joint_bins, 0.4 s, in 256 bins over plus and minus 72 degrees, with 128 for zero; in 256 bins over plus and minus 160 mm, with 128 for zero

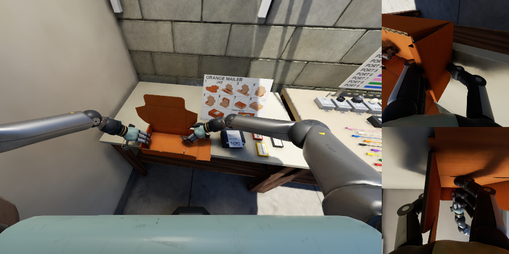R joints 67 29 -102 75 -18 23 -41, 587 37 837, 8 83 -55, -100 5 -8, 40, tips 0 -29 145, 23 25 146, 0 28 147, -23 28 146. L joints 80 60 -111 91 -35 15 23, 547 276 830, 16 -50 -85, 21 86 -47, 4, tips 0 10 141, 23 -13 146, 0 -11 148, -23 -12 148. Torso joints 774. Base. Head 0 52. Camera 130 1 1494, 62 0 -79, 0 -100 0

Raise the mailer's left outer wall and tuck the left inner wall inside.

128 128 128 128 128 128 128 80 128 128 128 128 130 128 128 128 128 128 128 128 128 128 128 128 128 128 128 0 128 127 128 128 129 127 128 129 128 128 129 127 128 128 128 128 128 128
